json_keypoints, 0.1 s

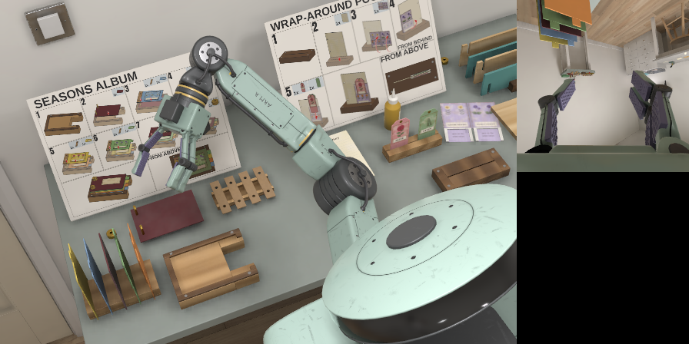R 695 200 315, -54 69 -48, -82 -56 12, 82. Base. Camera -224 288 1337, 62 -19 -76, -39 -92 -9
{"arm": {"points": [759.7, 117.3, 373.2, 736.8, 228.5, 309.1, 653.1, 171.6, 321.3]}, "base": [0.0, 0.0, 0.000]}

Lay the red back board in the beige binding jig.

{"arm": {"points": [764.4, 157.9, 354.1, 757.6, 248.5, 260.6, 667.3, 206.3, 281.8]}}
